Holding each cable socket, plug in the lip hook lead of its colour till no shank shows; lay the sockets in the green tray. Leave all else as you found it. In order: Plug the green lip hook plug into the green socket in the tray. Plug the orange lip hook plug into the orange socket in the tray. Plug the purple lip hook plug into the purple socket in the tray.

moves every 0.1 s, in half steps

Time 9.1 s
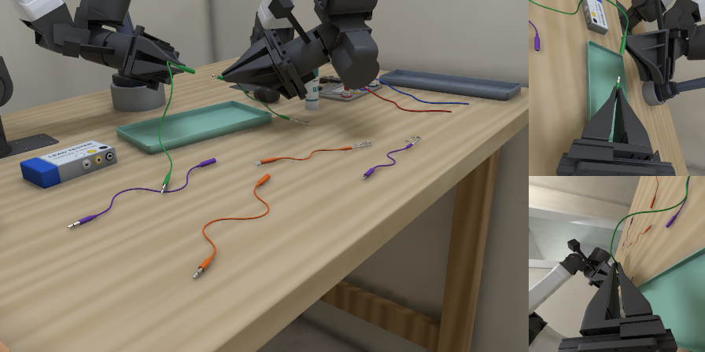C523 R468539435590519460470592477005 L482546444410543497470443577005

R500498503
L499500501
hold
hold
hold
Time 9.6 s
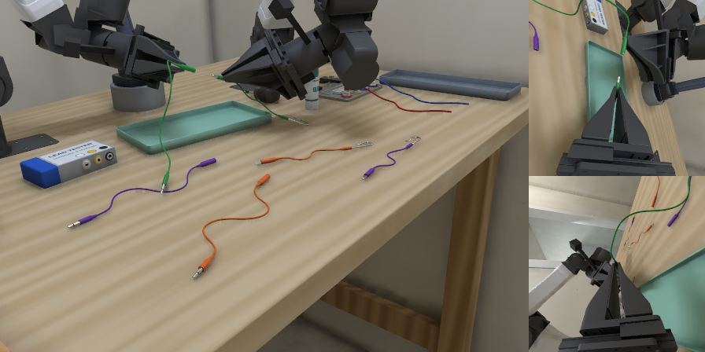C523 R468539436590519460471593477005 L482546444410543497470443576005

hold
hold
hold
hold
hold
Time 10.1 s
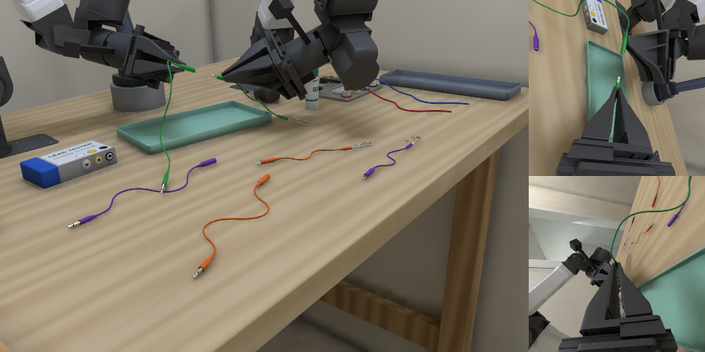C523 R468539436590519460471593477005 L482546444410543497470443576005

hold
hold
L496500498
L493498496499498501500
L490494490496496501500
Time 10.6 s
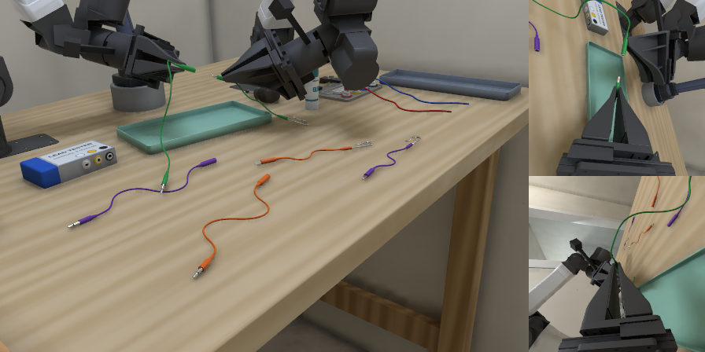C523 R468539436590519460471593477005 L481546444410543497470443576005

L485490487493496501500
L481484482
L481482482493498501500
L484484485
L488486487
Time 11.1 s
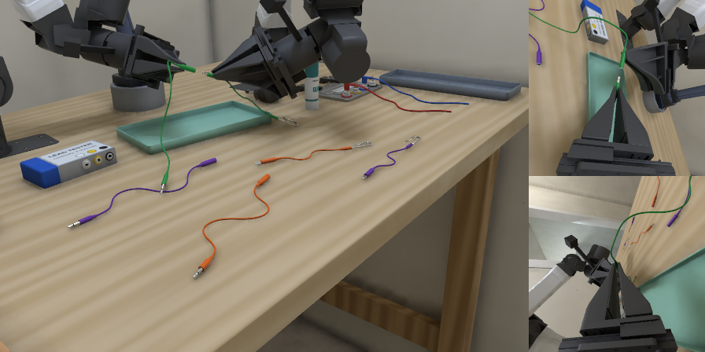C523 R468539436590519460471593477005 L478544441410542494469445578005

L492488491
L495490491
L497492494
hold
hold
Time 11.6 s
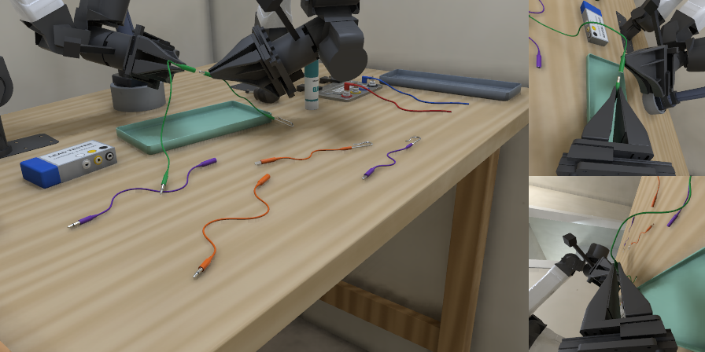C523 R468539436590519460471593477005 L477544440410542494469445578005

hold
L497492497
L494494497
L492494497
L490494498
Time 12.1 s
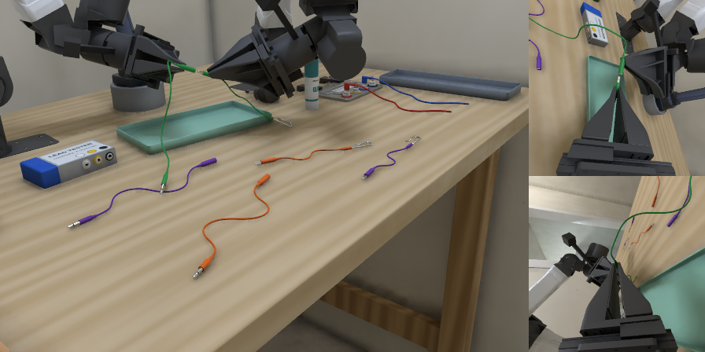C523 R468539436590519460471593477005 L477543439410542494469446578005

L490494498
L493492496
L492490494499500501500
L492484491496500504500
L490480490493500504500
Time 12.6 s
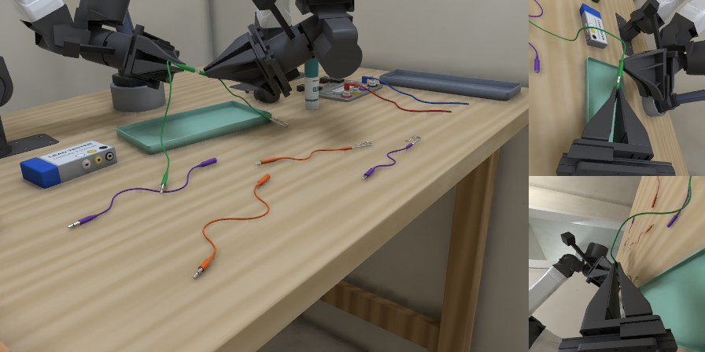C523 R468539436590518460471593477005 L475543439410542494469445578005

L489476488491500505500
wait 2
L493480493
hold
R504504507 L492478491493500507500
R509508519503490503500 L488470490490500510500
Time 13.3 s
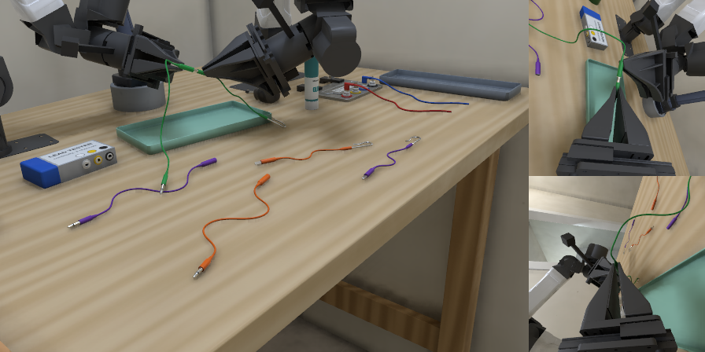C523 R467538435589518459471593477005 L475543438410542494469446578005

R516512534504480504500 L482462487488500514500
R525518553507470507500 L475448479484500518500
R533524570511460512500 L471436475479500522500
R540530586514450515500 L467422473474500527500
R546534605516440515500 L464406471468500533500
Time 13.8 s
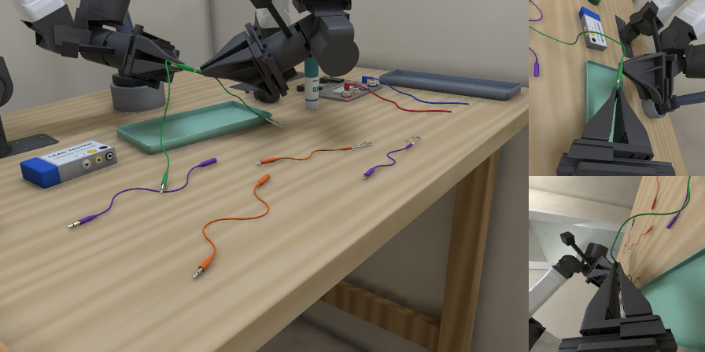C523 R468538436590517460472593477005 L474542438409542494470446578005

R547536615518434516500 L463394469463500537500
R551540628521428519500 L459384467460500540500
R551540630 L457382466459500541500
R550540626 L460384466460500540500
R543534608516438518500 L467400471463502534500
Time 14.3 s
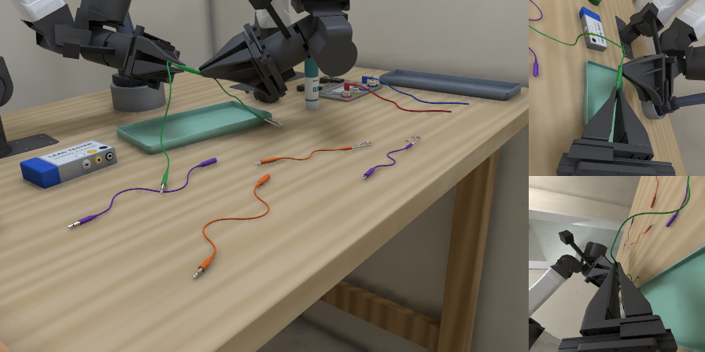C523 R469539437591518462472593477005 L474542438409541493470445578005

R535526585512452513500 L474418475471500527500
R522520553507468510500 L484446482481500518500
R508512523501486507500 L493472490491500508500
R498504504498498504500 L499490496497500503500
R490500490496506501500 L503502500500500497500
R489498488494506500500 L504502502500500497500
hold
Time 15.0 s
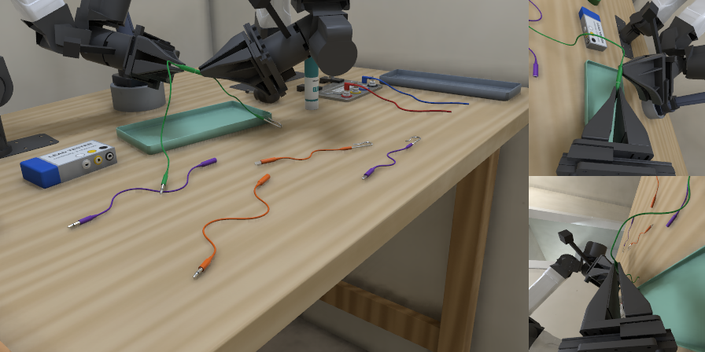C523 R468539436589518459471593478005 L474542438410542493469446578005

L501504501
hold
hold
L501504501503500497515
R495500494 L500502500501500499500
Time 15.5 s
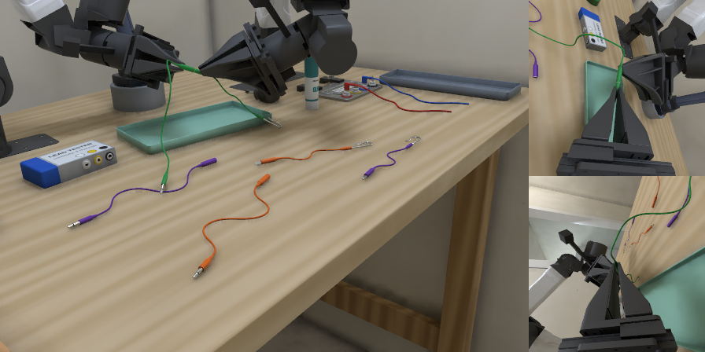C523 R468539436589518459471593477005 L474542438410542493469446578014

R496500496499502499500 L504498499
R500502500499498501500 L510494499500500500500
R500504503500496503500 L521484499497500500500
R500504508504494504500 L537480498
R497508508511492506500 L553480495496502496500
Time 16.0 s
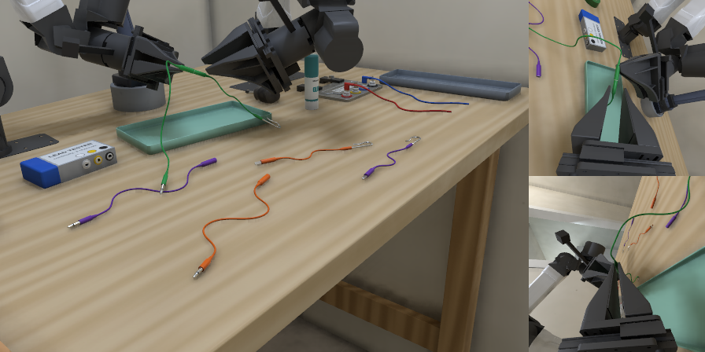C523 R467539436590519460470593477005 L477540438410542493469446578020

R495510513518490511500 L557486488493504487500
R492514518529486517500 L553498475488506476500
R491518522535486522500 L545512463484508468500
R488522522539486527500 L538528453483508461500
R485524522539488527500 L534544449480506458500
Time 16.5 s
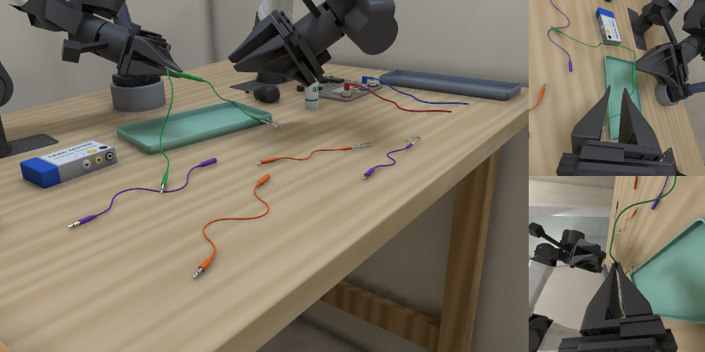C523 R466542439589536474460591492005 L487540432417556492465459584020

R484524521540492528500 L537556446477502455500
R485524516539496530500 L533564447477500458500
R487524515540498531500 L526560451481498463500
R487524515540500531500 L520552460484498471500
R485524516540502531500 L512538475491498481500
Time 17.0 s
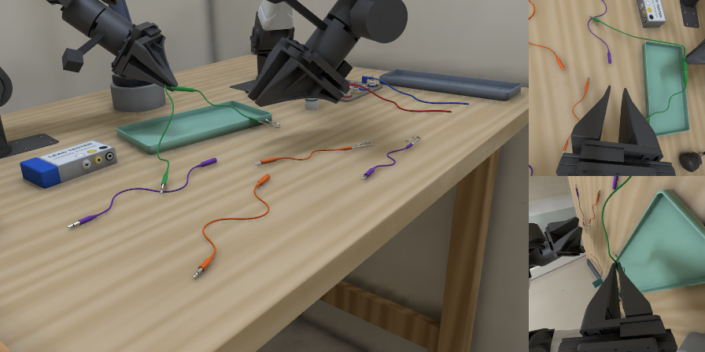C523 R464548443580560492442580515005 L494551422437575482456484589020

R485524516540504531500 L506526489496500490500
R485522516540506531500
R488522517540508531500
R488524517539510532500 L499508501501500499500
R490524515537510531500
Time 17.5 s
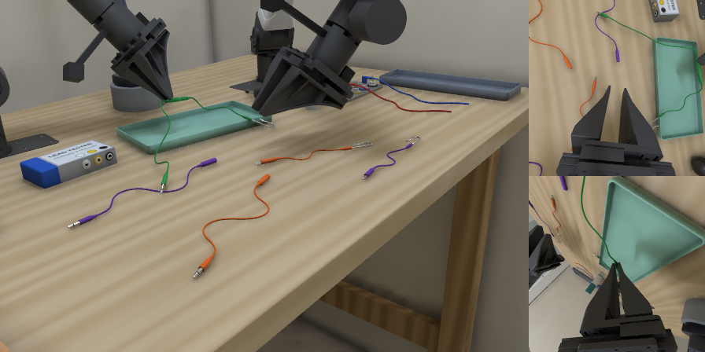C523 R461553447564576509427557538005 L495554420440578480456489589020

R488524514536512532500
R488524514536512532500
R490524515536514532500
R491524514534514531500
R493528512532514528500
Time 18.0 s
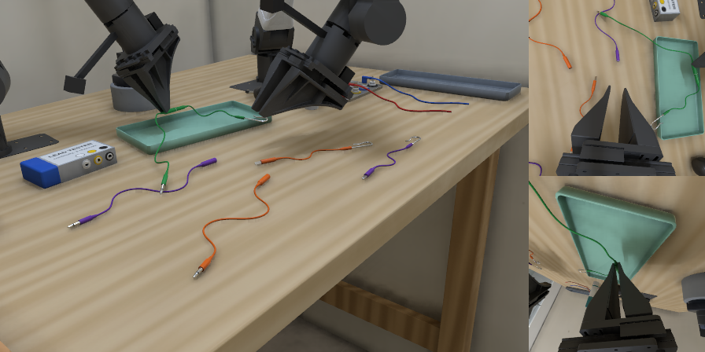C523 R459558450549584524421530554005 L495554420440578480455489589020

R493532510526510522500
R496534507516508515500
R498532504510504507500
R499530501
R499528499
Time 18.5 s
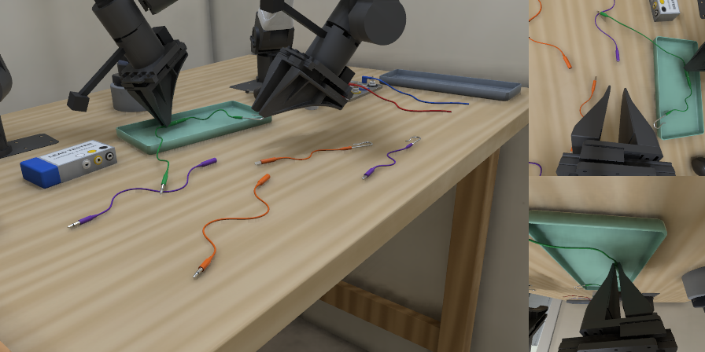C523 R458565452540585534422512562005 L495554420440578480455489589020

R499522499
R496520498
hold
R487522495
hold
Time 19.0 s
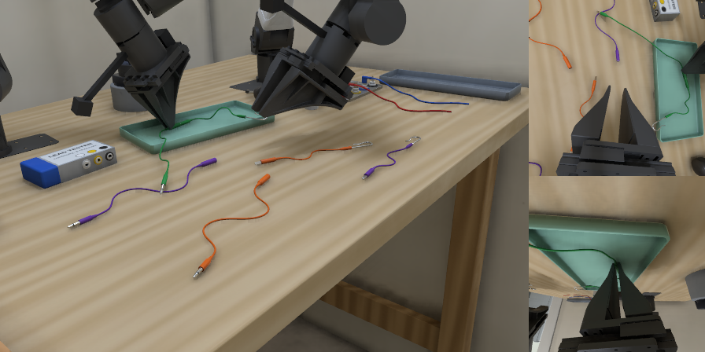C523 R459565452542584535423513562005 L495554420440578480455489589020

hold
hold
hold
hold
hold
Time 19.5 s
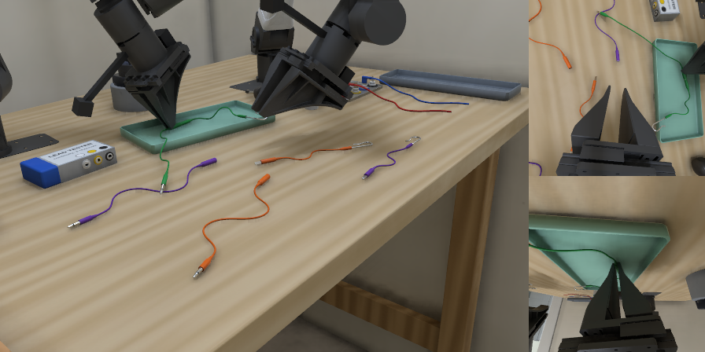C523 R460565452542584535423513562005 L495554420440578480455489589020

hold
hold
hold
hold
hold
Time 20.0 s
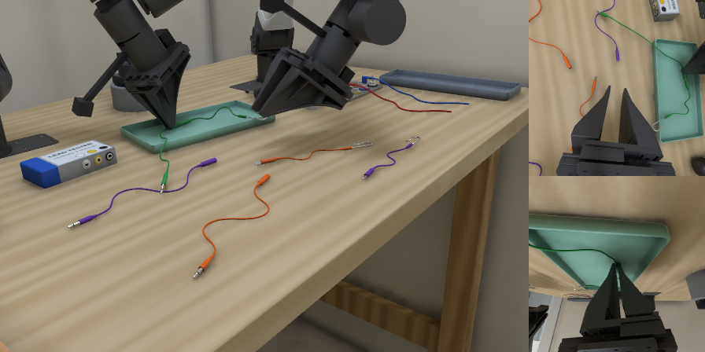C523 R460565452542584535423513562005 L495554420440578480456489589020

hold
hold
hold
hold
hold
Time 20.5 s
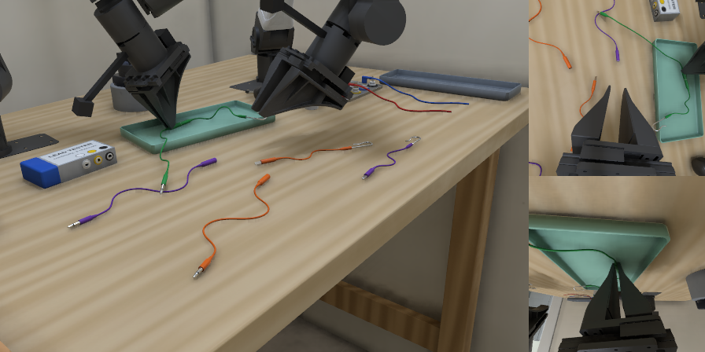C523 R460565452542584535423514562005 L495554420440578480456489589020

hold
hold
hold
hold
hold
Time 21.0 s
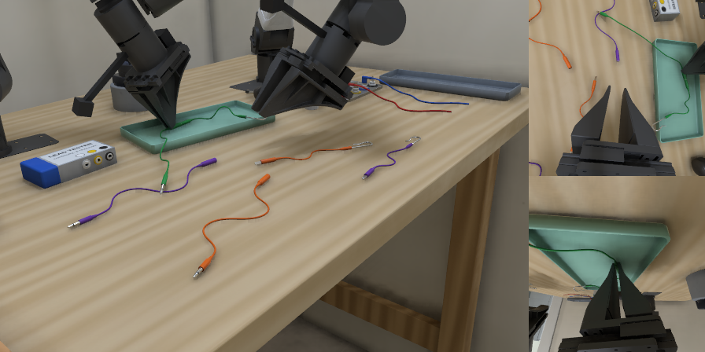C523 R460565452543584535423514562005 L495554420440578480456489589020

hold
hold
hold
hold
hold
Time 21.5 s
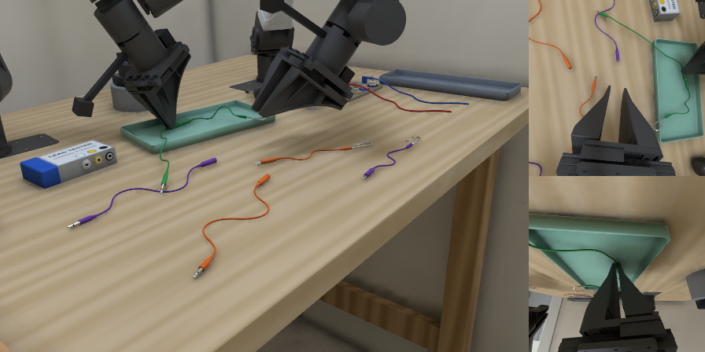C523 R460565452543584535423514562005 L495554420440578480456489589020

hold
hold
hold
hold
hold
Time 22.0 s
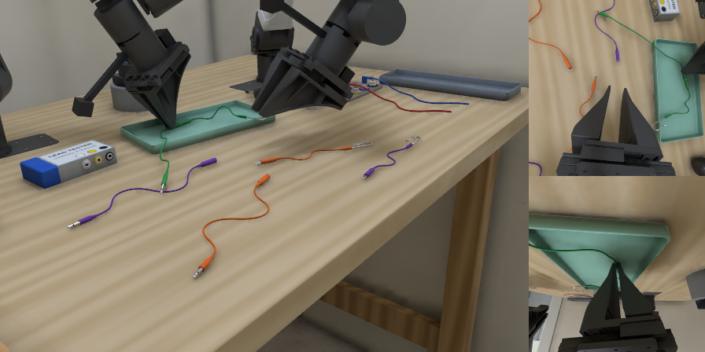C523 R460565452543584535423514562005 L495554420440578480456489589020

hold
hold
hold
hold
hold
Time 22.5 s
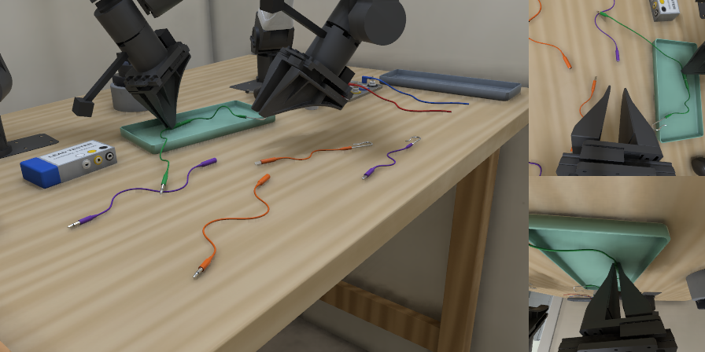C523 R460565452543584535423514562005 L495554420440578480456489589020

hold
hold
hold
hold
hold
